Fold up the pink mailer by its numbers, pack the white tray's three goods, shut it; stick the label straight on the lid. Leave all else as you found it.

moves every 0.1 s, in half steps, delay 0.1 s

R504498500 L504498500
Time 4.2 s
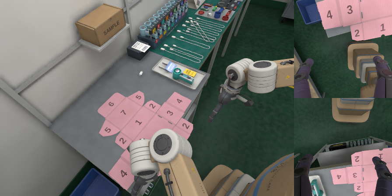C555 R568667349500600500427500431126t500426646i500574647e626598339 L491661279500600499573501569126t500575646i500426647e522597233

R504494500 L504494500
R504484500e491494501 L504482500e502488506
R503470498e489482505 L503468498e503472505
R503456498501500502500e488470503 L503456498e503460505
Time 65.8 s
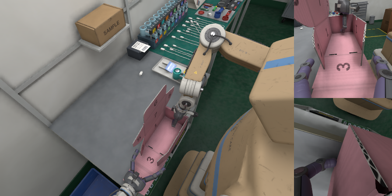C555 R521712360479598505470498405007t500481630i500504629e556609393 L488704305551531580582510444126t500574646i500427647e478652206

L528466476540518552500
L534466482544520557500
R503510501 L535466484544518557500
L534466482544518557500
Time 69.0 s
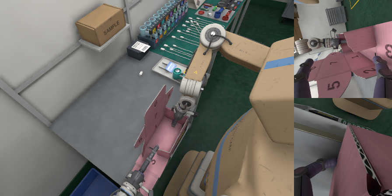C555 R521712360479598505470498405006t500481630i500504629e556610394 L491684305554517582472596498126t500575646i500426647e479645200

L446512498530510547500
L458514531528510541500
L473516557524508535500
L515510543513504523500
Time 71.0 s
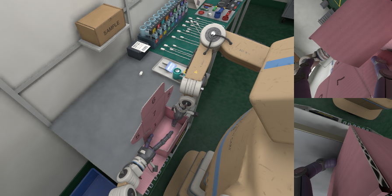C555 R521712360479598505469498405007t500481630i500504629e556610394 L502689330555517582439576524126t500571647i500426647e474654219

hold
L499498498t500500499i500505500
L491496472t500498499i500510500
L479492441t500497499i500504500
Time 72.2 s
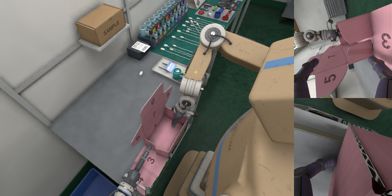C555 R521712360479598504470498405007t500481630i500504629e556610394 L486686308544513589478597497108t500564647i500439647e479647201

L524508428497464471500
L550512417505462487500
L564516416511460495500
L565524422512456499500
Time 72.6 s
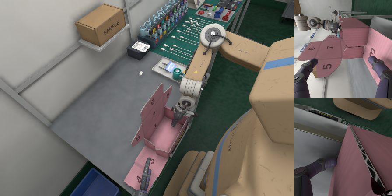C555 R521712360479598505470498405006t500481630i500504629e556610394 L491689292521508597498600492111t500564646i500436647e489642186

L559544448510454500500
L550562481506452501500e545582506
L522554514501456502500
L494530541500466500500
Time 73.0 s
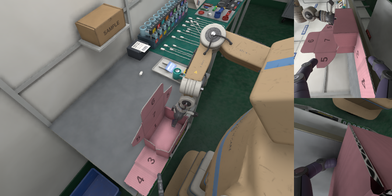C555 R521712360479598504470498405006t500481630i500504629e556610394 L500699284488503599501600497111t500564646i500436647e498648181

L474512547500476500500
L466498542500486500500
L475482527
L492468510
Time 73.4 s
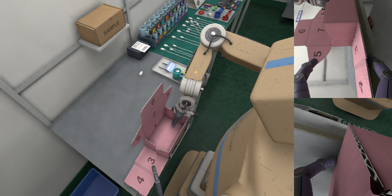C555 R521712360479598504470498405006t500481630i500504629e556610394 L494701293473503596501600497111t500564646i500436647e502660186

L496460505498506501500
L491454511500512500500
L484452523500518500500
L483450531500522500500
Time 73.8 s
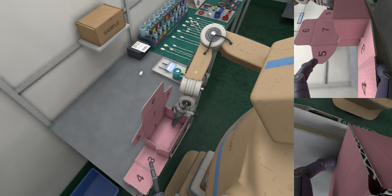C555 R521712360479598504470498405006t500481630i500504629e556610394 L492694294477503597501600497112t500565646i500436647e499655185

L481452540500526500500t500499500
L482456544500528500500
L483464543503528501500
L487470541506528501500t500497501
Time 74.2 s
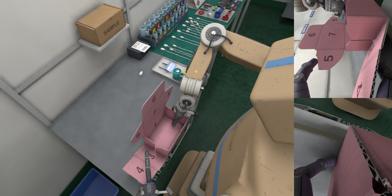C555 R521712360478598504470497405007t500481630i500505629e557610395 L488684303496503600500600497114t500567645i500436647e492648186

L496476534507526500500t500496501
L507478529509522499500
L515484526512518499500t500495501
L518488526515516497500t500495501
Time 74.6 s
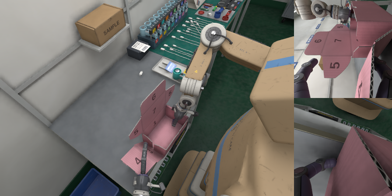C555 R521712360479598504469497405007t500480630i500504629e557610395 L488679309513499599500600501114t500567645i500436647e488649191

L518494526517516496500t500495501
L519500524517514496500t500495501
L514500517t500496501
L508498509504504499500
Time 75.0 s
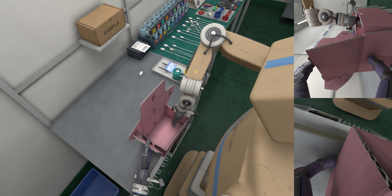C555 R521712360479598504469498405007t500480630i500504629e556610394 L491679314524489597503599511110t500562646i500436647e486654196

L504498502503502501500t500499501
hold
Lt500501500
Ri500494496 L503500501t500496500i500504500
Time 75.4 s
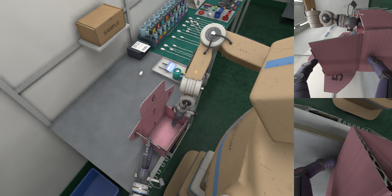C555 R521712360479598504469498405007t500480630i500504629e556610394 L491679314525488596503599512109t500562647i500436647e486656198

Rt500508496i500493496 L503516501t500489500i500511500
L502532503t500489500i500511500
Rt500509496 L502538506496500501500t500492499i500499500
Rt500509496 L503536508491500501500t500496499
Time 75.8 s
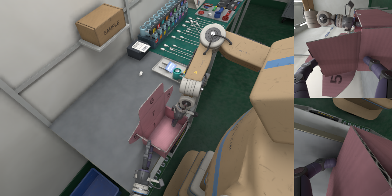C555 R521712360479598505469498405007t500480630i500504629e556610394 L491683314525487596503599513099t500552647i500436645e487658199

R504510499498498504500i500494496 L505524511482504505500t500497499
Rt500508496 L506516515471510507500t500496500i500506502
L506510520462514511500t500496500i500510504e462456511
Rt500508497i500495497 L507508524454514514500i500513506
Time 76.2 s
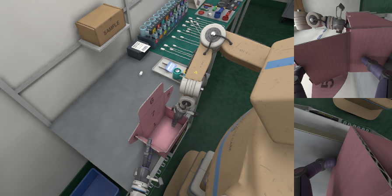C555 R521712360479598505469498405007t500480630i500504629e556610394 L492687316530501596499600499110t500547646i500420640e485656200

L509512523450516515500i500515507
L510514522449518518500t500501500i500517508
L512518521450516519500i500518509
L511522519450514519500t500502501
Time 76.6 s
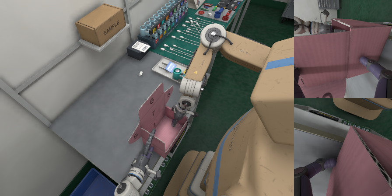C555 R521712360479598505469498405007t500480630i500504629e556610394 L494688321538535586484594469118t500546646i500411636e476647206

L510524515452514518500t500509501i500527513
L512524514453514520500t500505501i500532514
Rt500507497 L514520517456512520500t500500501i500525511
L514516517457510522500t500495501
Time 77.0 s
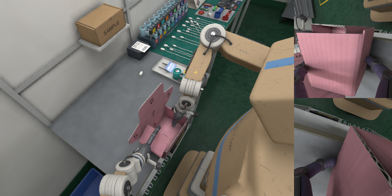C555 R521712360479598505469498405007t500480630i500504629e556610394 L495693323537566565466575443113t500557646i500427645e468640221

L515514514458508524500t500493502i500508503
L513512513461508524500t500492501i500508502e492450609
L510508508474506518500t500492501i500508502e500466578
Lt500493501i500508502e502486535
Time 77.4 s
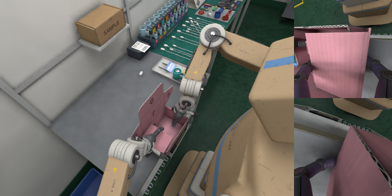C555 R521712360479598505469498405007t500480630i500504629e556609394 L497696325528587541451550428101t500553647i500435648e465632242

Lt500493501i500508502
Lt500491500i500509501
L503498501t500489500i500510501
Lt500488499i500511501
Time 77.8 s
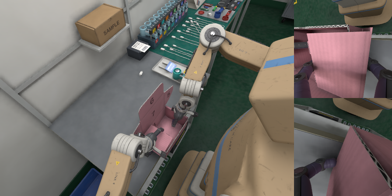C555 R521712360479598505469498405007t500480630i500504629e556609394 L497697325526588539450547427095t500551647i500440648e465630247

L505500504498500501500t500486499i500512501
L507504507490500507500t500484499i500514501
L508506509485502513500t500483499i500515500
L510510508485506520500t500482499i500515500
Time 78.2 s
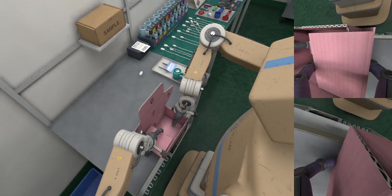C555 R521712360479598505469498405007t500480630i500504629e556609394 L497698325523591533449541424087t500549647i500445648e465629250

L510512508487508523500t500481499i500515500e513474554
L509514506490510521500t500477497i500519498e513464547
L508516504492510520500t500477497i500519498e514466541
L505518504494510519500t500478497i500519498e515476540
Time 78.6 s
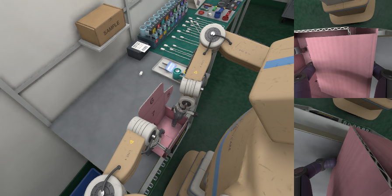C555 R521712360479598505469498405007t500480630i500504629e556609394 L497700325510597523440524424074t500544646i500453647e468623261

L503518501495510518500t500479498i500518499e514488531
L503520501496512515500t500479498i500518499e514496531
L500520500496512515500t500473486i500527495e515490529
L499522498494510516500i500528494e518490534
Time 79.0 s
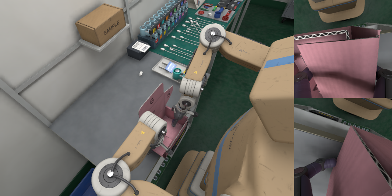C555 R521712360479598505469498405007t500480630i500504629e556610394 L497704325498599517432512427063t500539646i500459645e471618270

L498518497494510516500t500478488i500527494e519494531
L499516496496512515500t500482492e516498528
L499522496496512515500e519496528
L500526493493510514500t500482492i500520500e524496532
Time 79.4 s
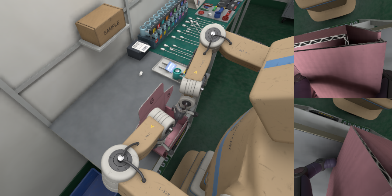C555 R521712360479598505469498405007t500480630i500504629e556610394 L496706324488599513428500430049t500534639i500469641e476615277

L499530491490510517500e524502535
L498532489488510515500e522512533
L495532489e521518527
L494532487i500524498e515514521
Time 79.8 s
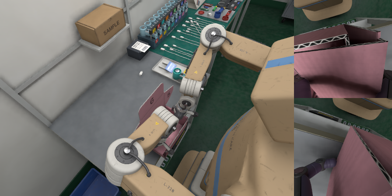C555 R521712360479598505469498405007t500480630i500504629e556610394 L496706324485598511428496431051t500533638i500465642e478612280

L493530486e513516520
L492530484
L490528482
L488528482
L486528480
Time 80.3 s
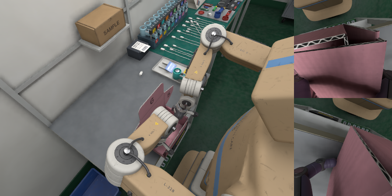C555 R521712360479598505469498405007t500480630i500504629e556610393 L495706324485598511428497431052t500533638i500464642e478612280

L485526479
L484526477
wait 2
Lt500486495i500527498
Lt500488495i500525499
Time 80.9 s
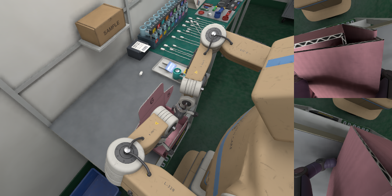C555 R521712360479598505469498405007t500480630i500504629e555610393 L495706324485598510427495432053t500531638i500461642e478612279

Li500524500
Lt500489496i500523500
Lt500490496i500523500
hold
Lt500493498i500518502
Lt500498499i500511503
Lt500502500i500505504
Lt500503500i500506503
hold
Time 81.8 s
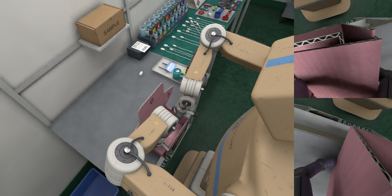C555 R521712360479598505469498405007t500480630i500504629e555610393 L494706324484598510427495432063t500531638i500452644e478612279

hold
hold
hold
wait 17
L507508488497504507500t500504503i500512504
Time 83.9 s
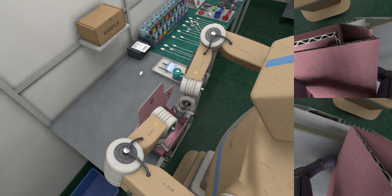C555 R521712360479598505469498405007t500480630i500504629e555610393 L494706324484598510426495433071t500534638i500446643e478612279

L518494495502506503500t500518509i500500506
L519486496503504501500t500530509i500487504
L512480499503500498500t500531505i500479501
R504510499 L507478503504496495500t500524499i500482498
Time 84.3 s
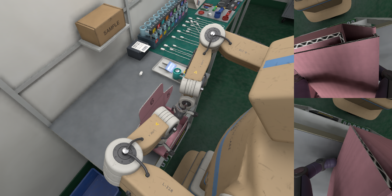C555 R521712360479598505470498405007t500481630i500504629e556609393 L496705324485598511426497433095t500553646i500441648e478611279

L506478505505494489500t500514497i500488497
Ri500496497 L506480505505492487500t500509496
L503482505507492486500t500504498i500501500
L503484505509492482500t500500499i500503501
